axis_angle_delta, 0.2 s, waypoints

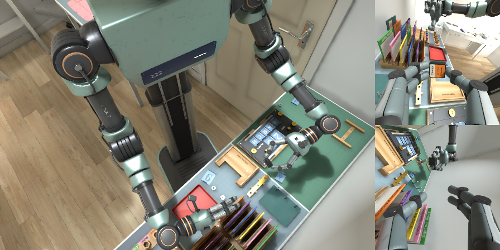R 470 -19 227, 0 98 -18, 23 18 96, 41, tips 0 -30 145, 12 28 147, -12 28 147. L 401 199 191, 0 -94 -35, -96 -10 27, 27, tips 0 22 145, 12 -22 146, -12 -22 147. Base. Camera 591 -153 1069, -48 15 -87, 45 89 -10

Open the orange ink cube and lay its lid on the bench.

right position: 0.6 1.6 0.1; rotation: 0.98 0.19 0.00 5.4; gripper: 4.1; thumb: 0.0 0.0 0.0; index: 0.0 0.0 0.0; middle: 0.0 0.0 0.0
left position: 2.9 -4.6 1.4; rotation: -0.99 -0.12 0.00 7.5; gripper: 1.2; thumb: 0.0 -2.5 -1.1; index: 0.0 2.1 -0.8; middle: 0.0 2.2 -0.8
